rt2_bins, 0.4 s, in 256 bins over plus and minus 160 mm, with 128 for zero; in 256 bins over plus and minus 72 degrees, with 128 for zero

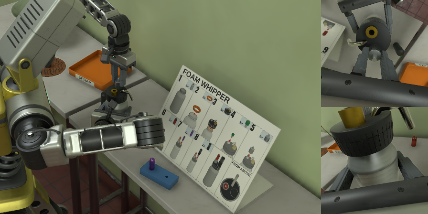R 354 99 107, 50 85 -19, 86 -51 0, 78. L 364 112 213, 0 -1 -100, -53 85 -1, 24. Base. Camera -15 -1306 1262, 28 74 -62, 95 -31 5

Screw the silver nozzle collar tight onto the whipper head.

0 128 128 128 128 128 128 93 128 128 128 128 128 57 217 128 128 128
